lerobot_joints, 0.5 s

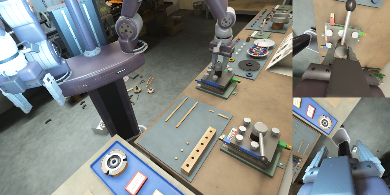R joints 4 -13 22 115 0 56 16, 329 -207 330, 0 0 -100, -34 -94 0, 94. L joints 51 25 32 89 -6 32 62, 302 511 139, -3 5 -100, 95 32 -1, 40. Torso joints 796. Base. Camera 790 -48 613, -71 23 -67, 45 88 -16
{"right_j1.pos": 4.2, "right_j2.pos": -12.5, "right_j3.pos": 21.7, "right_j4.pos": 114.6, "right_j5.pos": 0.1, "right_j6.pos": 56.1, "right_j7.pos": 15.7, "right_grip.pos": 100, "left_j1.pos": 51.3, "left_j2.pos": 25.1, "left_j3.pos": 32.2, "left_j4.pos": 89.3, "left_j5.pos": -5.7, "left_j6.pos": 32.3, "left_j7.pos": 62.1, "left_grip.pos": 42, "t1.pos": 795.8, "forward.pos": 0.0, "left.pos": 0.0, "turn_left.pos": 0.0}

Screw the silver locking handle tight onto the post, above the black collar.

{"right_j1.pos": 4.2, "right_j2.pos": -12.5, "right_j3.pos": 21.7, "right_j4.pos": 114.6, "right_j5.pos": 0.1, "right_j6.pos": 56.2, "right_j7.pos": 15.7, "right_grip.pos": 100, "left_j1.pos": 52.8, "left_j2.pos": 24.5, "left_j3.pos": 31.9, "left_j4.pos": 91.1, "left_j5.pos": -0.6, "left_j6.pos": 29.7, "left_j7.pos": 3.3, "left_grip.pos": 31, "t1.pos": 795.8, "forward.pos": 0.1, "left.pos": 0.0, "turn_left.pos": 0.0}
